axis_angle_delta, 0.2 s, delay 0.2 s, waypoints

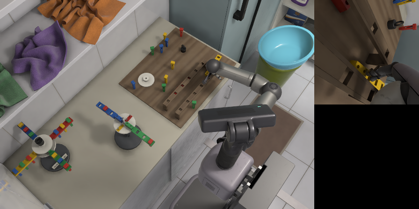R 391 -497 832, -38 -32 -87, 88 -41 -23, 81, tips 12 -11 103, 20 89 104, 5 90 106, -8 34 55. Base. Camera -24 414 2282, 33 -34 -88, -77 -64 -4

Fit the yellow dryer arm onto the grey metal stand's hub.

position: 0.8 -6.6 -0.1; rotation: 0.10 -0.36 0.93 0.7; thumb: 0.0 0.0 0.0; index: 0.0 -0.1 0.1; middle: 0.0 0.0 0.0; ring: 0.0 0.0 0.0
base: 0.0 0.0 0.0
